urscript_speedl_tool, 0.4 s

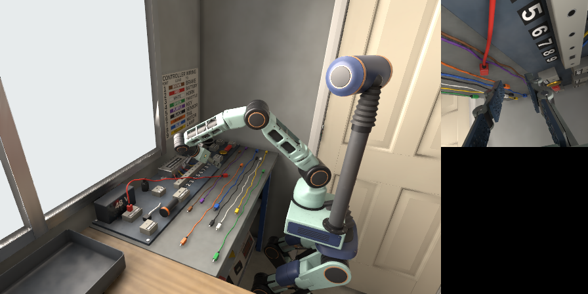R -15 607 1163, 50 64 58, -75 0 66, 40. Base. Camera 678, 1 40 91, 100 -3 0

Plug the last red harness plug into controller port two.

speedl(in_tool([-0.011, -0.015, -0.010, 0.14, -0.01, 0.12]), a=5)
rq_move(181)
set_base([0.000, 0.000, 0.000])
